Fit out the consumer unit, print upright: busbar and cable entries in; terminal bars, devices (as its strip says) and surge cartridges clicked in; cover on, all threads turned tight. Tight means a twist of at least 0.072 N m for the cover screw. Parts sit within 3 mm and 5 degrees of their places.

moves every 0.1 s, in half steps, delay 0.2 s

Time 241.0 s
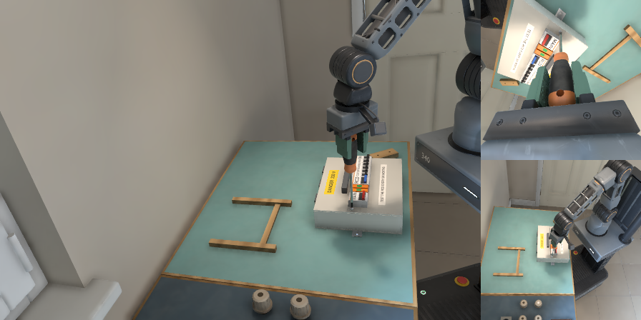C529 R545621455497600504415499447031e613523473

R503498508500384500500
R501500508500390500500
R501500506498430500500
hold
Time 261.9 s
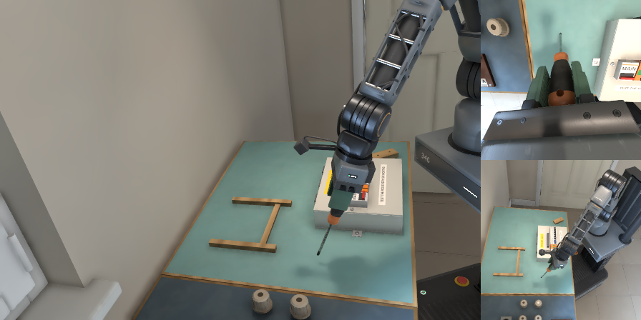C529 R530636428468595507518499598031e599530459

hold
hold
R516522496498500496508
R535544490497500490500
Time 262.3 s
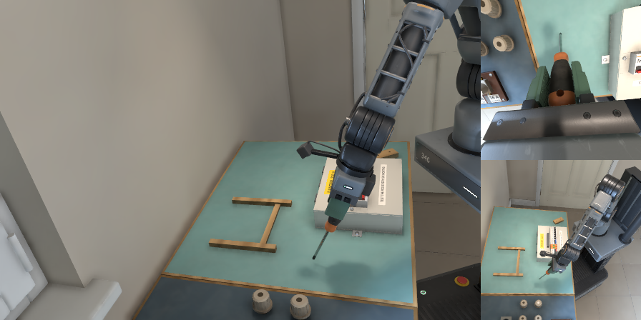C529 R529638426466593511531500595031e597532455

R556558483496500484500
R572574479493500475500
R570584479490500471500
R564582480491500475500
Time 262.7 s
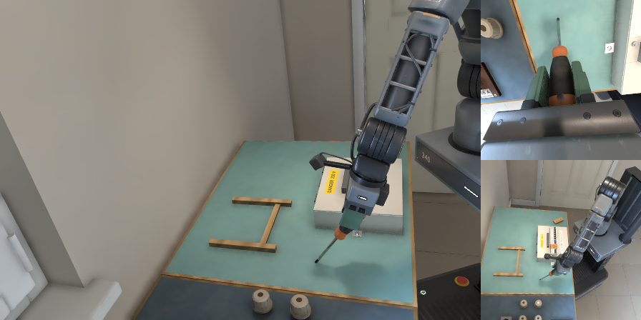C529 R538646423472596509531500595032e596533453

R554586483493500477500
R545592486493500477500
R531584492493500479500
R522568495494500483516
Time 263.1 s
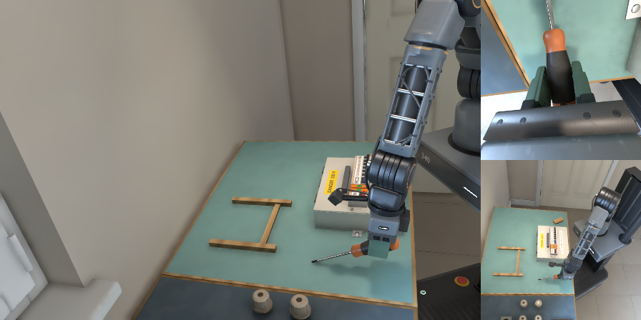C529 R550664419490599504531500595032e590540446

R510540497495500491500
R504514500498500496500
R500500500
hold
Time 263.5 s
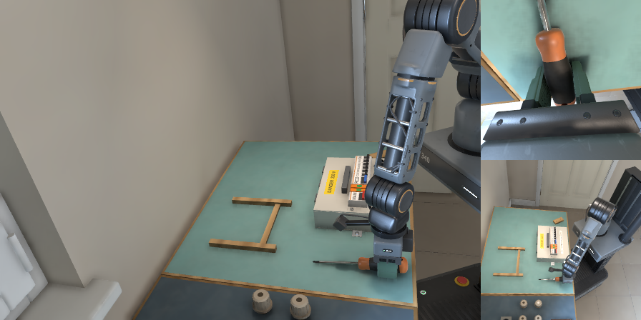C529 R554677418499600500531500595032e583550440

hold
hold
hold
hold
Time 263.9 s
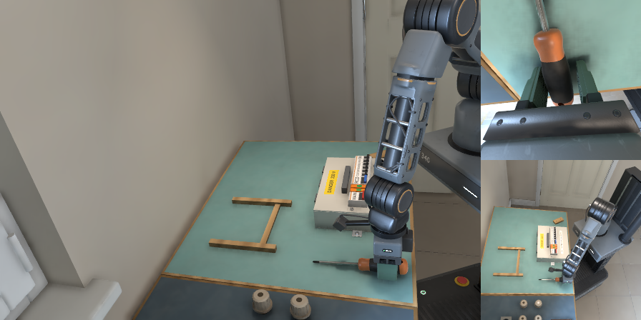C529 R554676418500600500531500595047e583550440

hold
R500470500
R500438500
R502414500
R502406502
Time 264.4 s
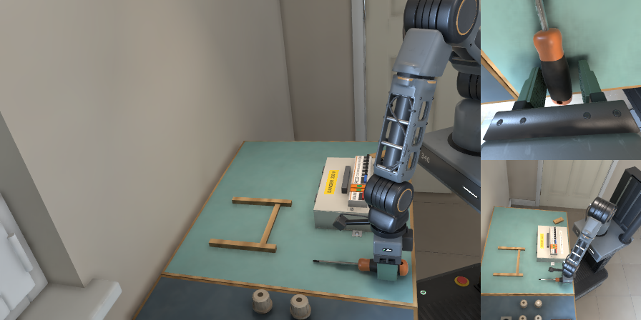C529 R554674418500600500531500595048e584548441

R500416500
R500438502
R500468500
R500488500
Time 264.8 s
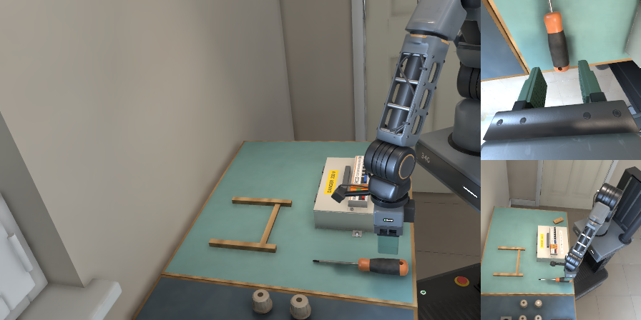C529 R554656418499600500531501595048e593537449

hold
hold
hold
hold
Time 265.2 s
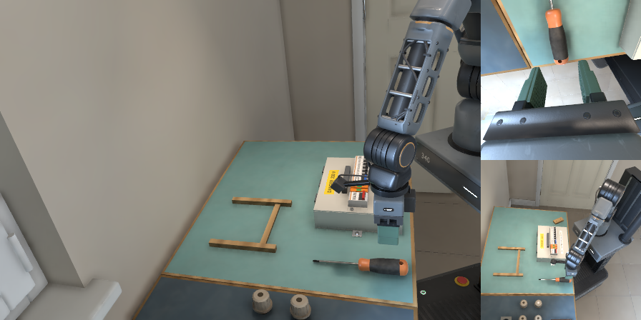C529 R554651418500600500531500595048e596535451

hold
hold
hold
hold
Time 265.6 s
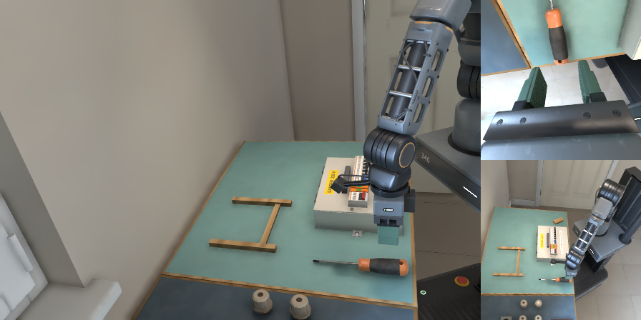C529 R554651418500600500531500595048e596535451

hold
hold
hold
hold
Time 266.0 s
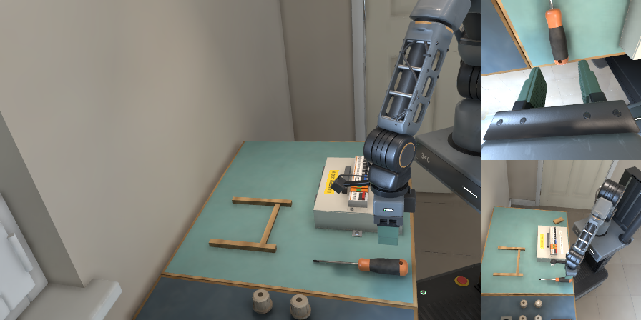C529 R554651418500600500531500595048e596535451

done
